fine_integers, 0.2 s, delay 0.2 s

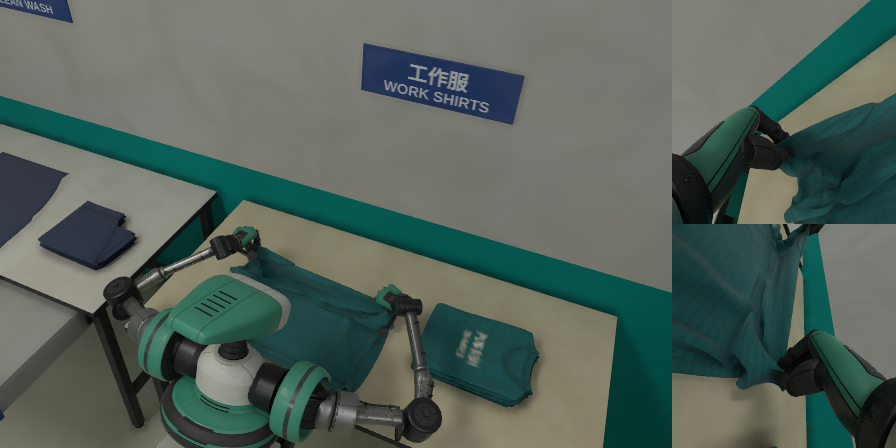R 611 -246 881, 48 -7 -87, 30 95 9, 0, tips 14 37 125, 22 52 126, 2 50 127, -13 48 122, -28 49 109. L 620 272 928, 40 1 -92, -92 -1 -40, 0, tips 17 -39 125, 22 -54 127, 7 -51 126, -13 -47 122, -28 -49 109. Base. Camera -635 -620 2336, 69 32 -65, 44 -90 2
61141,-24594,88129,4389,25956,191,0,1423,3667,12465,2156,5225,12617,209,5026,12681,-1276,4764,12224,-2775,4872,10935,61992,27167,92789,-20047,19788,-4024,0,1665,-3934,12470,2194,-5431,12675,693,-5104,12566,-1294,-4714,12154,-2768,-4871,10946,0,0,0

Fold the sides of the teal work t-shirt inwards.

60806,-24752,85834,4075,25713,76,0,2148,7963,9934,1843,2696,11304,567,3540,11840,-1256,4710,12184,-2769,4950,10935,61064,27149,88393,-19828,19560,-4399,0,2151,-8271,9877,1853,-2681,11303,488,-3802,11860,-1294,-4708,12154,-2766,-4867,10946,11,12,-2
